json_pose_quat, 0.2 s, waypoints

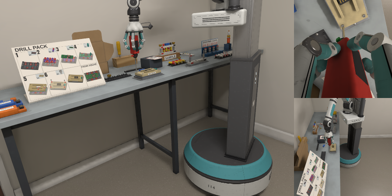R 469 360 1009, 2 6 -100, 18 98 7, 46, tips 0 -20 146, 25 -11 145, 23 29 146, -22 29 146, -26 -10 146. Base. Camera -376 1472 1183, 54 -77 -34, -83 -55 -8
{"arm": {"position": [0.469, 0.360, 1.009], "rotation": [0.008, 0.090, 0.995, 0.033], "gripper": 0.046, "thumb": [0.000, -0.020, 0.146], "index": [0.025, -0.011, 0.145], "middle": [0.023, 0.029, 0.146], "ring": [-0.022, 0.029, 0.146], "little": [-0.026, -0.010, 0.146]}, "base": [0.000, 0.000, 0.000]}

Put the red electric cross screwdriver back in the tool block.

{"arm": {"position": [0.469, 0.359, 1.016], "gripper": 0.031, "thumb": [-0.002, 0.010, 0.127], "index": [-0.014, -0.007, 0.119], "middle": [-0.002, 0.003, 0.127], "ring": [0.004, 0.003, 0.126], "little": [0.015, -0.003, 0.116]}}
